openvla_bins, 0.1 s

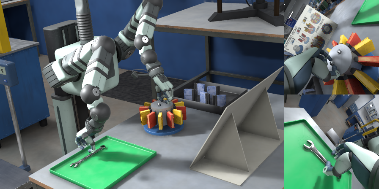R -206 213 1561, 11 92 37, -76 -16 63, 15, tips 14 20 91, 14 59 91, 6 37 62, -8 34 55. L 94 35 1738, 10 92 37, -59 -25 77, 10, tips 14 -24 90, 14 -56 91, 6 -37 56, -8 -35 49. Base. Camera 784, -9 -92 -37

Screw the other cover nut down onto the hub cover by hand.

128 128 128 128 128 128 47 128 128 128 128 128 128 128 128 128 128 128 128 128 128 128 129 133 130 16 128 126 128 128 130 128 128 128 128 128 128 128 128 128 128
